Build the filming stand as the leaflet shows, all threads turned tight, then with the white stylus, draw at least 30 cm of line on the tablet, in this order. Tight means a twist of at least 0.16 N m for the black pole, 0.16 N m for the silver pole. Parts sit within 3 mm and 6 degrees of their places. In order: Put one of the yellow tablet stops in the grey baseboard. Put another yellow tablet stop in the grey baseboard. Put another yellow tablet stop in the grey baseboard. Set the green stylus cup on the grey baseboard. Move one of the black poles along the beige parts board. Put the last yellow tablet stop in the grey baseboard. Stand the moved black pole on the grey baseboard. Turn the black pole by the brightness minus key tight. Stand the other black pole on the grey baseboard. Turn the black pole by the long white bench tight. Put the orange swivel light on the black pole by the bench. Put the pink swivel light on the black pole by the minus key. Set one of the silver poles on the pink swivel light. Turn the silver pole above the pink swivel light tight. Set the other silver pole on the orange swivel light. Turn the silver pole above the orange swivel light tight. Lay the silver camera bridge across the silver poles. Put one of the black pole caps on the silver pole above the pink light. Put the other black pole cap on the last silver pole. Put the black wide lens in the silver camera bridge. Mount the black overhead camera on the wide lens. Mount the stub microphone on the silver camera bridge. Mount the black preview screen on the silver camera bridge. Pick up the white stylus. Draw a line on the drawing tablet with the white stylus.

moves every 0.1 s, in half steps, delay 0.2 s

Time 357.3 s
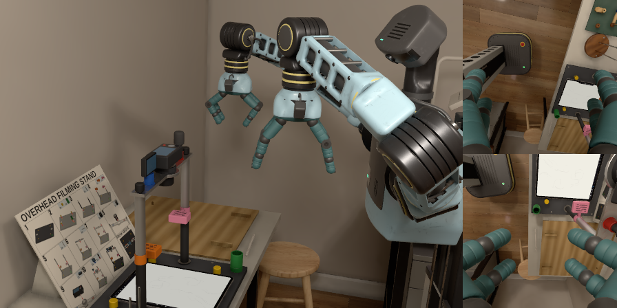C517 R506588601499600500402499520054t519465618i519535618m481535618r481465618e559560651 L532578492500600500400500508112t519566631i519434631m481434631r481566631e568553433

hold
R512516507
R513544525
R517578546
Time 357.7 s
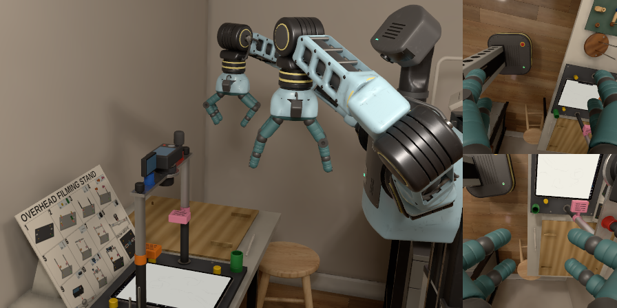C517 R505589602499600500402499520054t519465618i519535618m481535618r481465618e559559651 L531578493500600500400500508112t519566631i519434631m481434631r481566631e568553433

R523600561
R528614570
R532620572
R534622571e560556549
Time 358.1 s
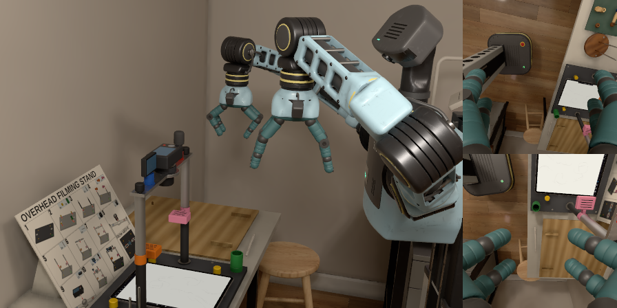C517 R508600608499600500402499520054t519465618i519535618m481535618r481465618e563566658 L531578493500600500400500508112t519566631i519434631m481434631r481566631e568553433

R531624571e563550543
R531624571
R531624571
R532624572
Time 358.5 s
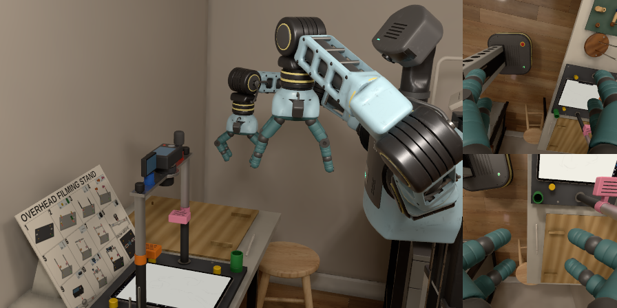C517 R513622621499600500402499520054t519465618i519535618m481535618r481465618e574576667 L532578493500600500400500508112t519566631i519434631m481434631r481566631e568553433

R532624572
R532624572
R531624571
R531624571 L502500499
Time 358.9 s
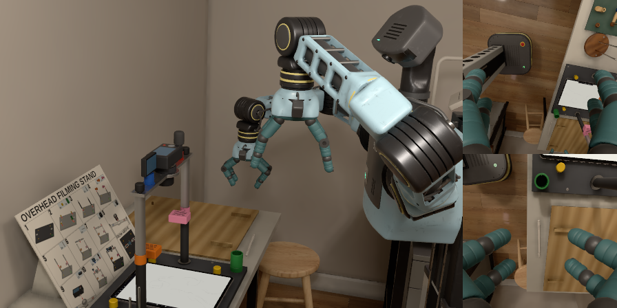C517 R518644633499600500402499520054t519465618i519535618m481535618r481465618e585584672 L532578493500600500400500508112t519566631i519434631m481434631r481566631e568553433

R532624572
R530622573
R530622573
R528618570
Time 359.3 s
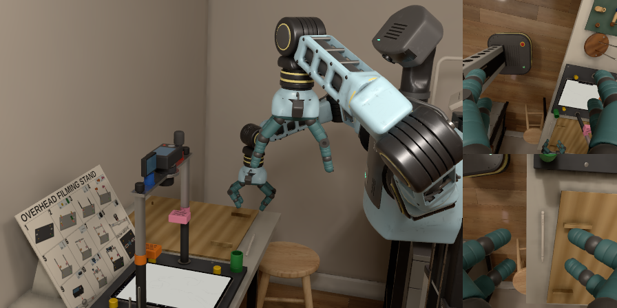C517 R523666646500600500402500520054t519465618i519535618m481535618r481465618e592589673 L532578493500600500400500508112t519566631i519434631m481434631r481566631e568553433

R528612565e485512498
R522592553
R516566540503502501500
R511536521
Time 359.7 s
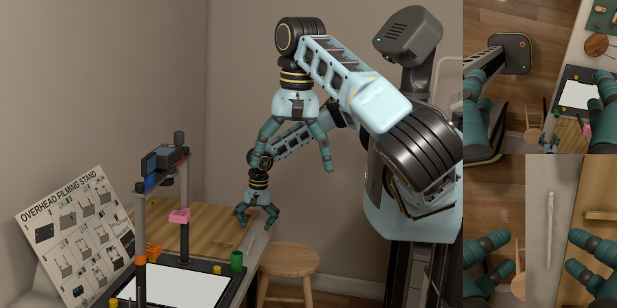C517 R528685657500600500402500520054t519465618i519535618m481535618r481465618e592592673 L532578493500600500400500508112t519566631i519434631m481434631r481566631e568553433

R505514508
hold
hold
hold
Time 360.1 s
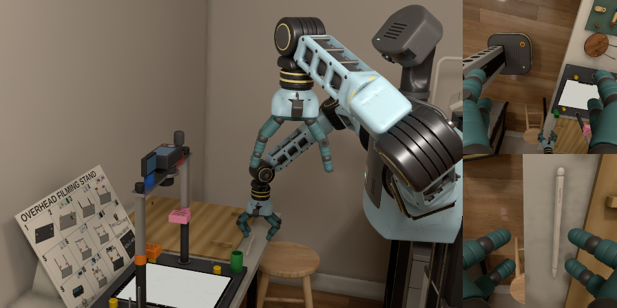C517 R531697663500600500402500521054t519465618i519535618m481535618r481465618e590593673 L531578493500600500400500508112t519566631i519434631m481434631r481566631e568553433

hold
hold
R501498497
R500498496
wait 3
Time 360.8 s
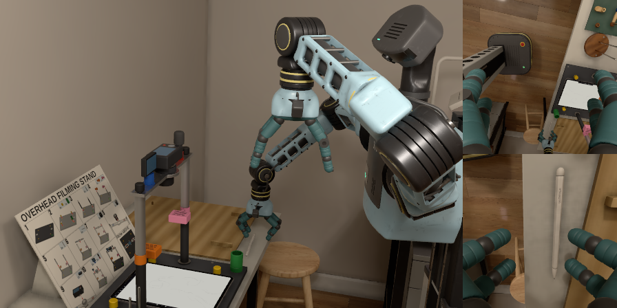C517 R531696663500600501402500521054t519465618i519535618m481535618r481465618e590593673 L532578493500600500400500508112t519566631i519434631m481434631r481566631e568553433

R498512501498498501500
R496524505497498499500
R496536505
R498540504
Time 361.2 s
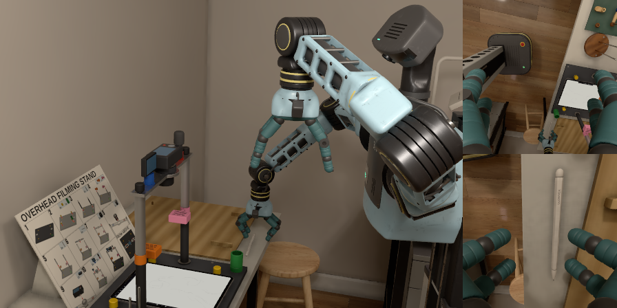C517 R530698663500600500402500521054t519465618i519535618m481535618r481465618e589594673 L532578493500600500400500508112t519566631i519434631m481434631r481566631e568553433

R498536501
R502526499
R512514497
R523506495
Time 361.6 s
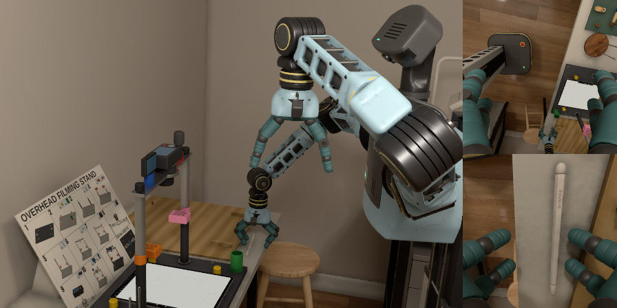C517 R529704664500600499402500520054t519465618i519535618m481535618r481465618e585596671 L531578493500600500400500508112t519566631i519434631m481434631r481566631e568553433

R532502494
R532500494
R524496497
R515492498
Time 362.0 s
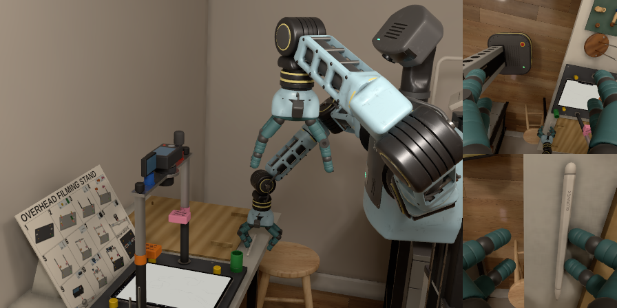C517 R533705663499600500402499520054t519465618i519535618m481535617r481465618e586596672 L532578493500600500400500508112t519566631i519434631m481434631r481566631e568553433

R506484498
R503478498
R502482499
hold
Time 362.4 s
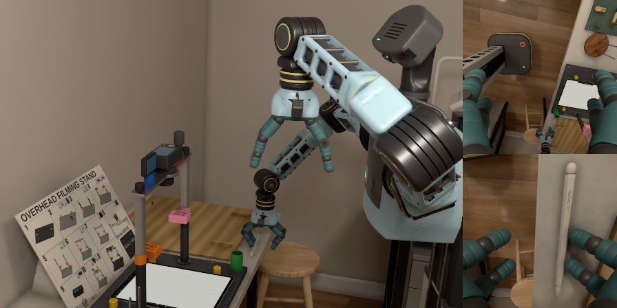C517 R535704663500600500402500520054t519465618i519535618m481535617r481465618e589595672 L531578493500600500400500508112t519566631i519434631m481434631r481566631e568553433

hold
hold
R495498496t500508494i500492494m500493494r500507494
R490498492t500511491i500489491m500489491r500511491
R486498490t500511492i500489492m500489492
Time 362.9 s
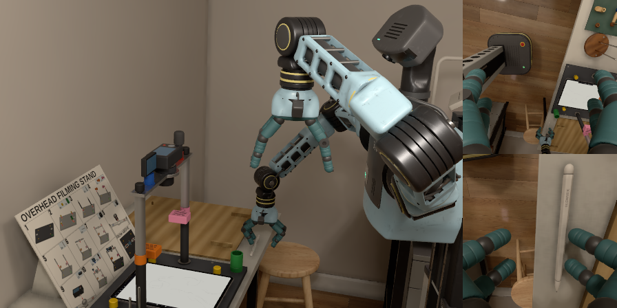C517 R535702663500600499402500520054t519465618i519535618m481535617r481465618e590595673 L532578493500600500400500508112t519566631i519434631m481434631r481566631e568553433

R486498490t500509496i500491495m500491495r500509495
R487498491t500502499i500496499m500496499r500503499
R487496491t500511493i500485490m500485490r500515490
R486496490t500504498i500494497m500495497r500506497
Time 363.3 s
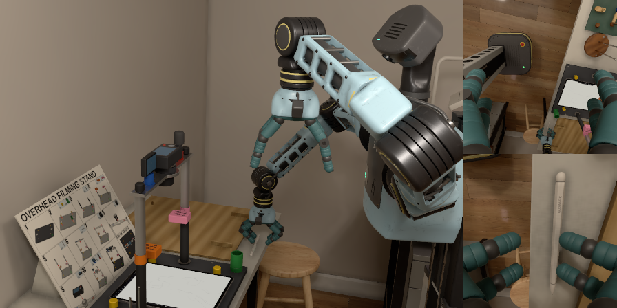C517 R533702662500600499402500520031t519477609i519524610m481524609r481476610e588595672 L532578493500600500400500508112t519566631i519434631m481434631r481566631e568553433

R486496490t500511494i500485490m500485490r500515490
R488494489t500498502i500504504m500504504r500496504
R489494490m500505505
hold
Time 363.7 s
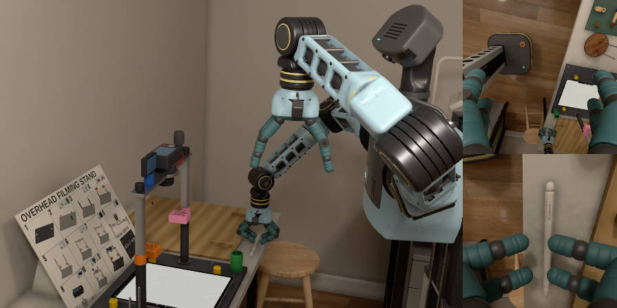C517 R530702660500600499402500520014t519484607i519514604m481514604r481486604e586595672 L532578493500600500400500508112t519566631i519434631m481434631r481566631e568553433

Rr500496503
R499498498
hold
hold
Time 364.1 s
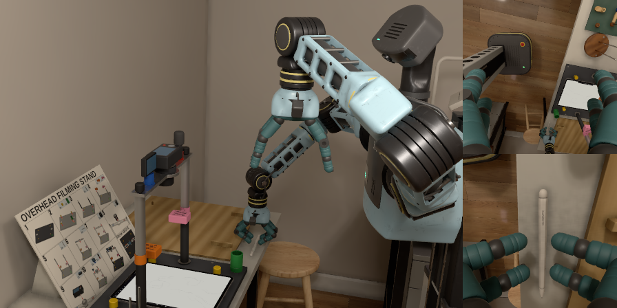C517 R528701659500600499402500520021t519481609i519518609m481518609r481482609e585596671 L532578493500600500400500508112t519566631i519434631m481434631r481566631e568553433

R500510500
R499520503501502502500
R499530503
R498532501
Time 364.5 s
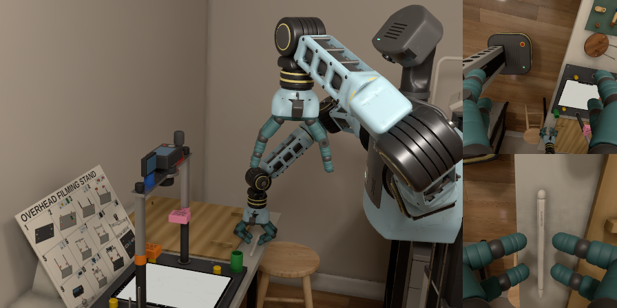C517 R528702659500600499402500520022t519481609i519519609m481519609r481481609e584596671 L532578493500600500400500508112t519566631i519434631m481434631r481566631e568553433

R500526500
R502516499
R502508499
hold
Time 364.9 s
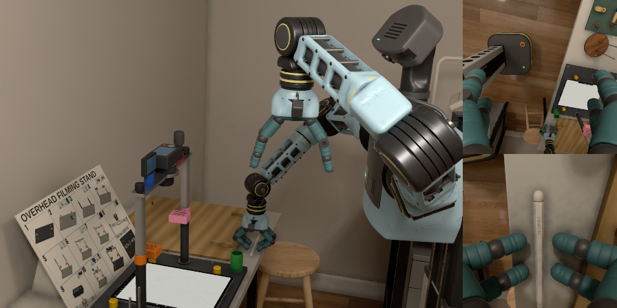C517 R528707659500600500402500521022t519481609i519519609m481519609r481481609e581598670 L531578493500600500400500508112t519566631i519434631m481434631r481566631e568553433

hold
Rt500500501
Rr500499501
Rt500504501i500496501m500496501r500504501
R503500501
R503498501t500505500i500495500m500495500r500504500
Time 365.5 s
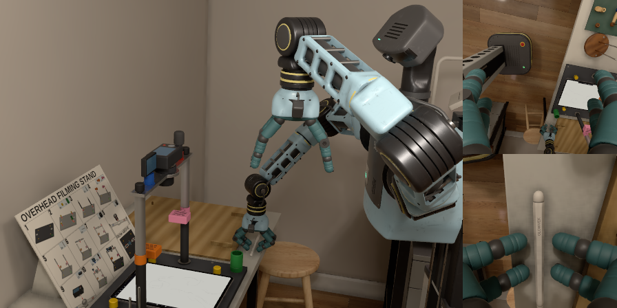C517 R527708659499600500402499521021t519481608i519519609m481519609r481482608e581598670 L532578493500600500400500508112t519566631i519434631m481434631r481566631e568553433

R503498501t500505500i500495500m500495500r500505500
Rt500505500i500495500m500495500r500505500
Rt500505500i500495500m500495500r500505500
Rt500505500i500495500m500495500r500505500
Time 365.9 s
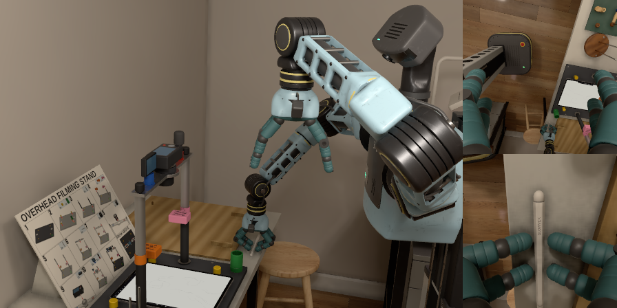C517 R528708660499600500402499521011t519487609i519514609m481514609r481486609e581598670 L531578493500600500400500508112t519566631i519434631m481434631r481566631e568553433

Rt500503500i500495500m500495500r500505500
R502498499t500502498i500496497m500496497r500504497
hold
hold
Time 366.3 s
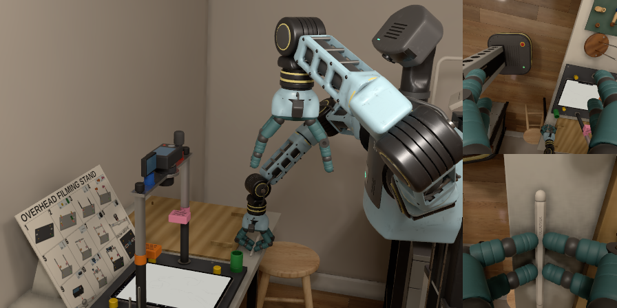C517 R528707660499600500402499521002t519491610i519510610m481509610r481491609e581598670 L532578493500600500400500508112t519566631i519434631m481434631r481566631e568553433

Rr500502498
hold
Ri500498499m500498499
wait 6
R502478496
R499456487
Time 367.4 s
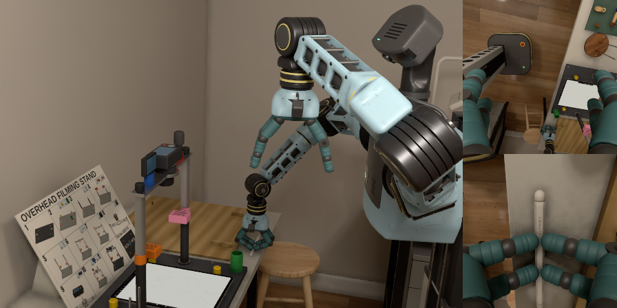C517 R528707660499600500402499521001t519492608i519509608m481508608r481491608e581598670 L532578493500600500400500508112t519566631i519434631m481434631r481566631e568553433

R488434458494500502500t500502500i500497499r500503499
R477424427488502503500t500502499i500497498m500497498r500503498e505478504
R467424396479502504500t500503499i500496498m500496498r500504498e490482499
R463428379474502504500t500503498i500496497m500496497r500504497e481484496
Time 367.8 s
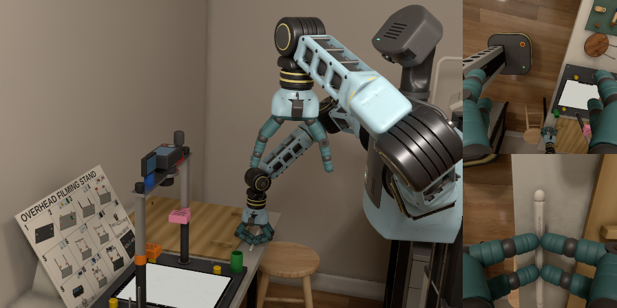C517 R526700655499600498402499521000t519492608i519508608m481508608r481492608e584596671 L532578493500600500400500508112t519566631i519434631m481434631r481566631e568553433

R459434369470502505500i500495497m500495497r500505497
R457438366468502506500t500504497i500495496r500505496
R458446363468502506500i500494496m500494496r500506496
R457450362468502506500i500494495m500493495r500507495
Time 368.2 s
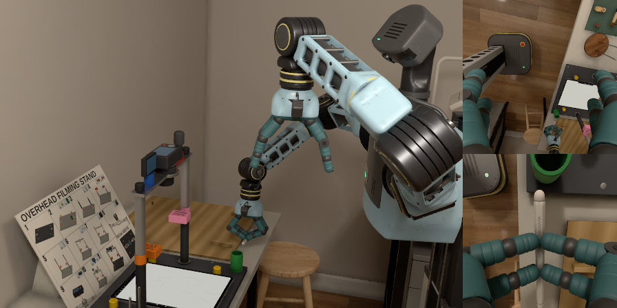C517 R519687635496599484403499523000t519492608i519508608m481508608r481492608e582593671 L531578493500600500400500508112t519566631i519434631m481434631r481566631e568553433

R456454357469502508500
R454458356468504509500t500505496i500492494m500492494e437504469
R455464355468504509500r500508494
R455470355468504509500
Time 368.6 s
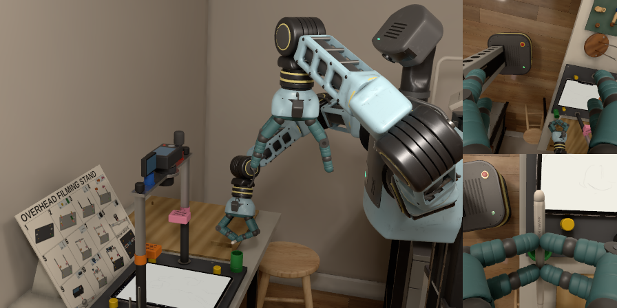C517 R512680613492595469403500524000t519492608i519508608m481508608r481492608e574593668 L532578493500600500400500508112t519566631i519434631m481434631r481566631e568553433

R455478355468502509500t500506495i500491493m500491493r500509493
R455492355469502508500
R459512369472502508500t500507495i500490492m500490492r500510492
R465534389477502505500e443540437
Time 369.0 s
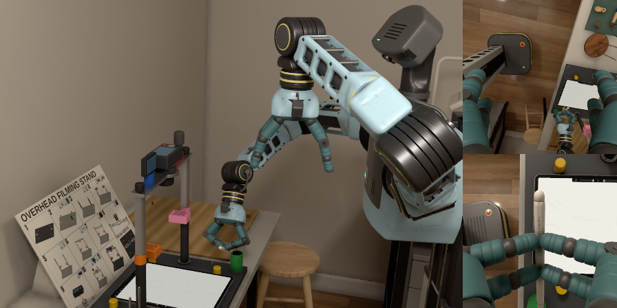C517 R503674588487587452403500526000t519492608i519508608m481508608r481492608e563595661 L531578493500600500400500508112t519566631i519434631m481434631r481566631e568553433

R478548429484502505500t500507494i500489491m500489491r500511491e464542452
R490554462e481538467
R497540488t500508494i500488490m500488490r500512490e494526483
hold
